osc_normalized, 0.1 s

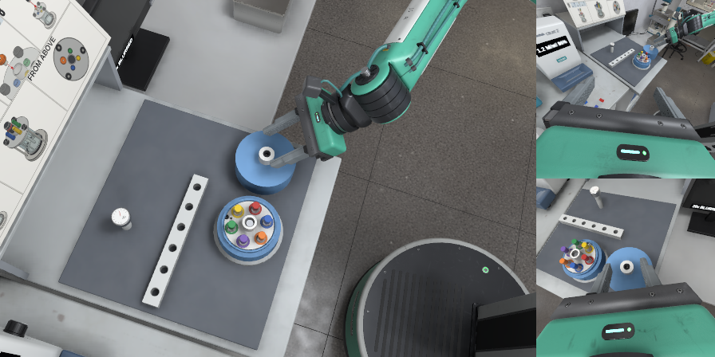R 637 -121 102, 67 29 -68, 40 -92 0, 52. L 560 427 268, 43 -80 -43, -88 -47 0, 110. Camera 629 253 909, 1 -36 -93, -97 -21 7

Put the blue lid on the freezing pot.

[0.008, 0.005, -0.025, 0.000, 0.000, 0.000, 0.05, 0.000, 0.000, 0.000, 0.000, 0.000, 0.000, -1.00]
